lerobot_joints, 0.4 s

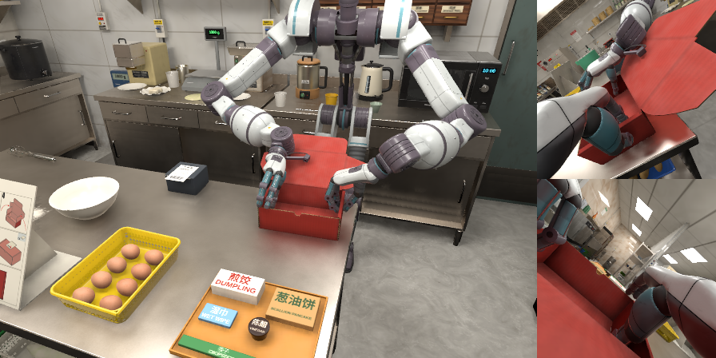R joints 65 41 -74 106 -18 -60 76, 783 -110 869, 58 -9 -81, 81 16 56, 98, tips 30 0 155, 30 118 156, 6 119 155. L joints 62 34 -44 85 87 -75 -59, 717 117 859, 0 -10 -100, -3 99 -10, 3, tips 22 -48 152, 29 -72 156, 5 -72 155. Torso joints 504. Base. Camera 1638 207 1464, -82 -30 -49, -33 94 -2
{"right_j1.pos": 65.0, "right_j2.pos": 41.0, "right_j3.pos": -74.0, "right_j4.pos": 105.7, "right_j5.pos": -17.9, "right_j6.pos": -60.2, "right_j7.pos": 75.8, "right_grip.pos": 82, "right_thumb_x.pos": 30.3, "right_thumb_y.pos": 0.4, "right_thumb_z.pos": 155.5, "right_index_x.pos": 30.0, "right_index_y.pos": 118.0, "right_index_z.pos": 156.0, "right_middle_x.pos": 6.1, "right_middle_y.pos": 119.4, "right_middle_z.pos": 154.7, "left_j1.pos": 62.4, "left_j2.pos": 34.5, "left_j3.pos": -44.3, "left_j4.pos": 84.6, "left_j5.pos": 87.1, "left_j6.pos": -74.6, "left_j7.pos": -58.8, "left_grip.pos": 3, "left_thumb_x.pos": 22.0, "left_thumb_y.pos": -48.3, "left_thumb_z.pos": 152.1, "left_index_x.pos": 29.5, "left_index_y.pos": -71.7, "left_index_z.pos": 155.9, "left_middle_x.pos": 5.3, "left_middle_y.pos": -72.0, "left_middle_z.pos": 154.8, "t1.pos": 504.1, "forward.pos": 0.0, "left.pos": 0.0, "turn_left.pos": 0.0}

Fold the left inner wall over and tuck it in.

{"right_j1.pos": 61.8, "right_j2.pos": 40.6, "right_j3.pos": -73.6, "right_j4.pos": 105.7, "right_j5.pos": -28.5, "right_j6.pos": -61.9, "right_j7.pos": 79.8, "right_grip.pos": 79, "right_thumb_x.pos": 21.5, "right_thumb_y.pos": 3.8, "right_thumb_z.pos": 155.3, "right_index_x.pos": 30.0, "right_index_y.pos": 115.2, "right_index_z.pos": 155.8, "right_middle_x.pos": 6.1, "right_middle_y.pos": 118.5, "right_middle_z.pos": 154.7, "left_j1.pos": 62.4, "left_j2.pos": 34.6, "left_j3.pos": -44.4, "left_j4.pos": 84.5, "left_j5.pos": 86.9, "left_j6.pos": -74.6, "left_j7.pos": -58.9, "left_grip.pos": 0, "left_thumb_x.pos": 24.7, "left_thumb_y.pos": -73.1, "left_thumb_z.pos": 141.2, "left_index_x.pos": 28.8, "left_index_y.pos": -48.4, "left_index_z.pos": 146.6, "left_middle_x.pos": 5.6, "left_middle_y.pos": -60.3, "left_middle_z.pos": 149.9, "t1.pos": 504.3, "forward.pos": 0.0, "left.pos": -0.1, "turn_left.pos": 0.0}
